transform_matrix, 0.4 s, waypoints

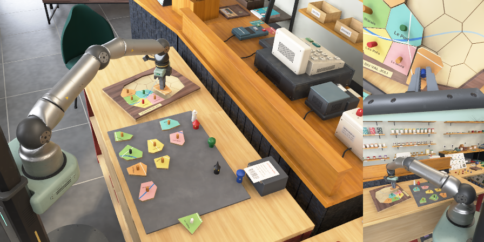R 743 -88 65, 0 0 -100, 98 22 0, 10. Base. Camera -535 -923 1134, 66 37 -65, 50 -87 1
matrix: -0.222 0.975 0.003 0.743 0.975 0.222 -0.002 -0.088 -0.002 0.003 -1.000 0.065; gripper: 0.010
base: 0.000 0.000 0.000

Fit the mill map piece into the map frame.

matrix: -0.224 0.975 0.003 0.744 0.975 0.224 -0.001 -0.088 -0.002 0.003 -1.000 0.059; gripper: 0.000
